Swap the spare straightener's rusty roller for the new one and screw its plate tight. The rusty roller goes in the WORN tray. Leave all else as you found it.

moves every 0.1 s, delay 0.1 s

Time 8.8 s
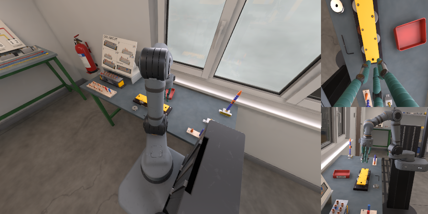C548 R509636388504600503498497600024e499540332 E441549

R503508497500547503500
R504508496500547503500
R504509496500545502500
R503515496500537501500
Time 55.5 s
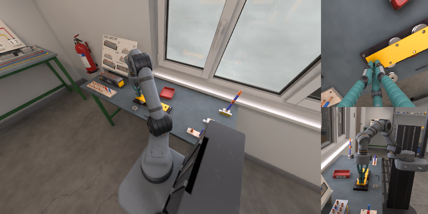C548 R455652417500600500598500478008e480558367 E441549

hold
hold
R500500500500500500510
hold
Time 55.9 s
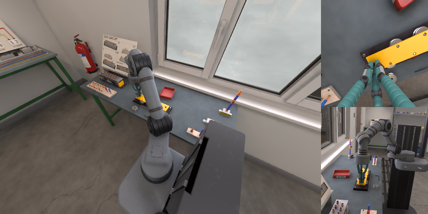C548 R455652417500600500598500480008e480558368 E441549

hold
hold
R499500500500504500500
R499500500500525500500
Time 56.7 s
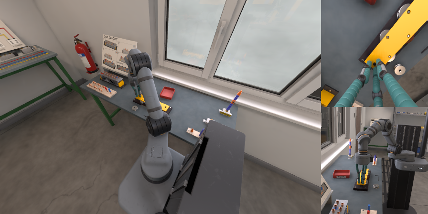C548 R455652417500600500572500431018e480558367 E441549

R500500500500559500500
R499500500500558501500
R500500500500558501500
R501500500499559501500
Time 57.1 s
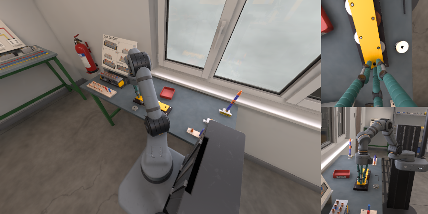C548 R455652417500600500493500400018e479557367 E441549

R500500500499558500500
R500500500500558500500
R500500500500558500500e499498499
R500499500500558501500
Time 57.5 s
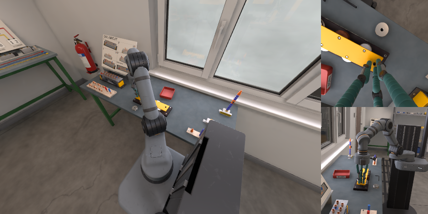C548 R455652417500600500419500441018e477557366 E441549

R500500501500559501500
R499500500500559500500
R500500499500558500500
R501500500500558500500
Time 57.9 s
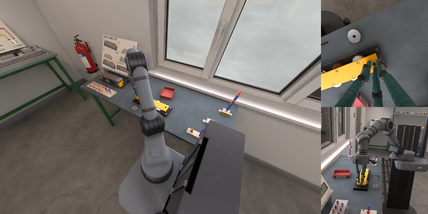C548 R455652417500600500403500525018e475556366 E441549

R501500500500558500500
R500500500500558500500
R500500500500558500500
R500500500500559500500
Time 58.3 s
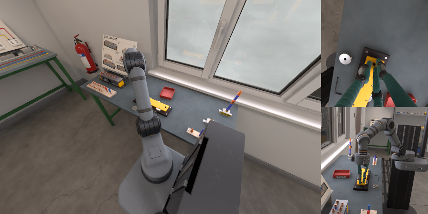C548 R455652417500600500456500590018e473556365 E441549

R500500500500559500500
R500500500500558500500
R500500500500554500481e498500498
R500500500500534500500
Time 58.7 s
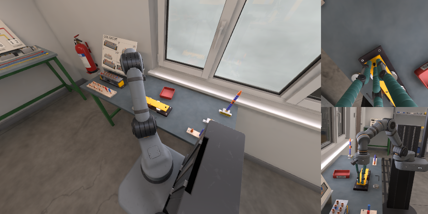C548 R455652417500600500541500591018e471556365 E441549

R500500500500512500500
hold
hold
hold
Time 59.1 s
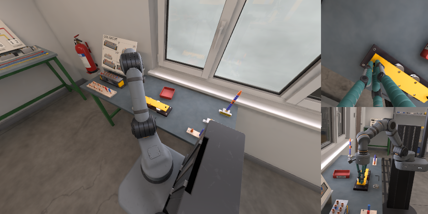C548 R455652417500600500566500575009e470556365 E441549

R500500501501496500500
R500500501501476500500
R500500501500454500500
R500500501500444499500
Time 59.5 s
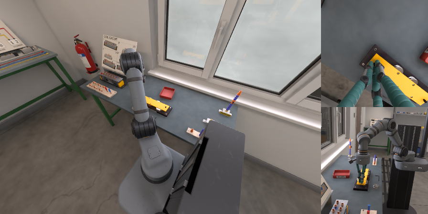C548 R455652417500600500555500584008e471556365 E441549

R500500501501442499500
R500500501501441500500
R500500501500441500500
R500500501500442500500
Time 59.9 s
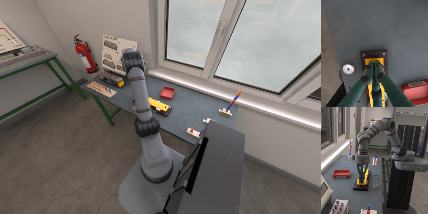C548 R455652417500600500473500596007e473556365 E441549

R500500501500442499500
R500500501500442499500
R500500501500441500500
R500500500500441500500
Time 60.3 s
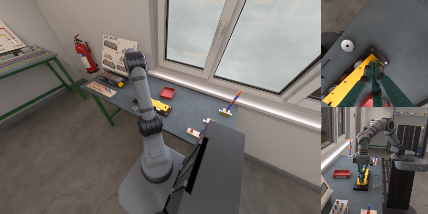C548 R455652417501600500409501541007e474556366 E441549

R500500501500442500500
R500500501500442499500
R500500501501442499500
R500500501501441500500
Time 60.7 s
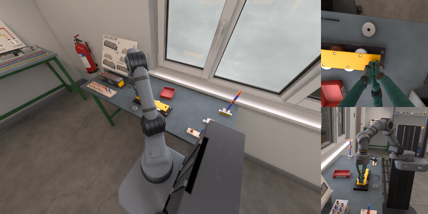C548 R455652417500600500410500456007e476557367 E441549

R500500501500441500500e507503502
R500500501500442499500
R500500501500442499500
R500500500500442499500
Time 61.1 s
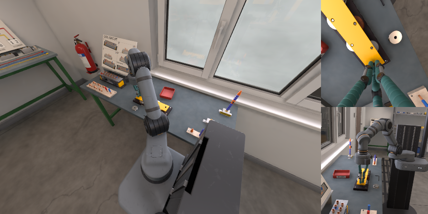C548 R455652417500600500476500403007e478557367 E441549

R500500500501441500500
R500500500501441500500
R500500501500442499500
R500500501500442499500
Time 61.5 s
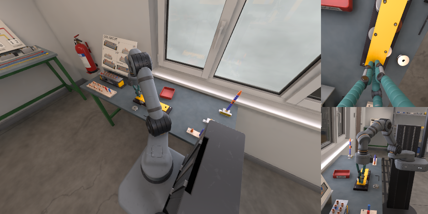C548 R455652417500600500559500419007e480558367 E441549

R500500500501445500500
R500500500501466500500
R500500500500488500500
hold
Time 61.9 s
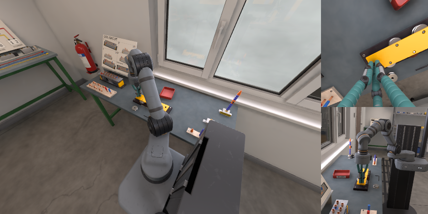C548 R455652417500600500598500478007e481558367 E441549

hold
R500500500500500500511
hold
hold
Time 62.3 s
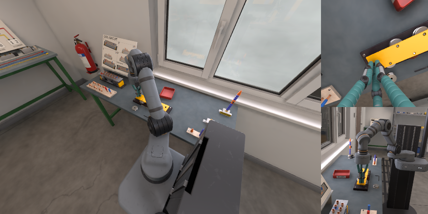C548 R455652417500600500598500480009e481558367 E441549

hold
R500500500500504500500
R500500500500524500500
R500500500500546500500
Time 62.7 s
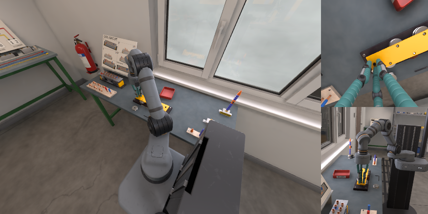C548 R455652417500600500598500478018e481558367 E441549

R499500500500557500500
R499500501500558500500e499500500
R500500500500558501500
R501500500500559501500
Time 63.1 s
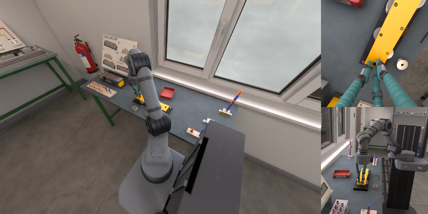C548 R455652417500600500555500417018e480558367 E441549

R500500500500559501500
R499501500499558500500
R500500500499558500500
R500500500500558501500
